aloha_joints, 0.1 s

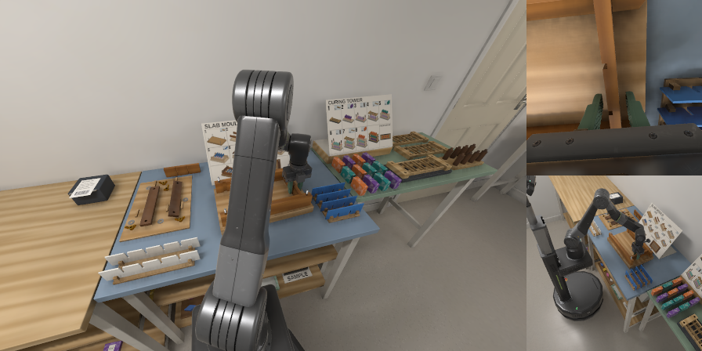R joints 30 41 82 0 58 -32, 479 -318 917, 0 0 -100, 4 -100 0, 33. Torso joints 437. Base. Camera -86 -24 1491, 76 -20 -62, -26 -97 0
[0.525, 0.712, 1.423, 0.000, 1.007, -0.563, 0.30, 0.437, 0.000, 0.000, 0.000]

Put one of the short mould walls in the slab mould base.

[0.525, 0.713, 1.422, 0.001, 1.008, -0.564, 0.36, 0.437, 0.000, 0.000, 0.000]
